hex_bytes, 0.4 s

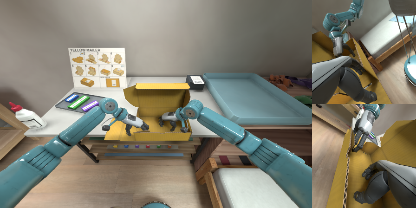R 67 513 364, 0 100 0, -83 0 55, 50, tips 15 18 124, 21 83 125, 4 84 125. L -102 503 315, 0 100 -6, -100 0 -8, 66, tips 15 -6 124, 21 -87 125, 3 -88 125. Base. Head 0 42. Camera 1429, 0 67 74, 100 0 0

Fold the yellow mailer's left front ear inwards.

8008008008008008005A17FF7D180380581C8037FF80E8028A77A48157FF80B8004EA80080080080080080080D807806800800800800800
